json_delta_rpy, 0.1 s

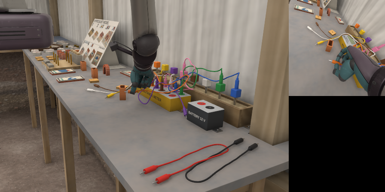R 429 51 47, -18 13 -97, 58 81 0, 0, tips 17 36 106, 20 56 108, 7 45 63, -10 43 56, -22 42 51. Base. Camera 28 -824 352, 43 85 -31, 89 -45 1

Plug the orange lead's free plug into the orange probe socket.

{"arm": {"position": {"x": 5.1, "y": 2.4, "z": 14.7}, "rotation": {"roll": -1.9, "pitch": -3.0, "yaw": 0.3}}}
